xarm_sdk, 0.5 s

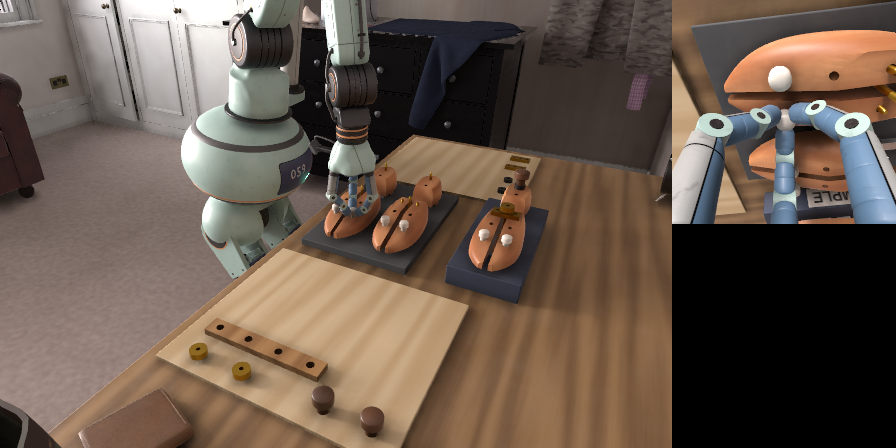R 302 -167 72, 0 4 -100, 59 81 3, 10, tips 0 -11 145, 12 6 146, -12 8 145. Base. Camera 698 -959 538, -42 76 -49, 88 48 0
arm.set_servo_cartesian([302.4, -167.0, 71.9, 178.2, -1.3, 144.1])
arm.set_gripper_position(62)
arm.move_thumb(0.0, -11.3, 145.4)
arm.move_index(12.1, 6.4, 145.6)
arm.move_middle(-12.1, 8.1, 145.0)
base.move(0.0, 0.0, 0.0)

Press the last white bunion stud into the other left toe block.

arm.set_servo_cartesian([302.4, -167.0, 72.2, 178.2, -1.3, 144.1])
arm.set_gripper_position(161)
arm.move_thumb(0.0, -20.8, 145.9)
arm.move_index(19.1, 10.4, 146.1)
arm.move_middle(-19.9, 12.1, 145.6)
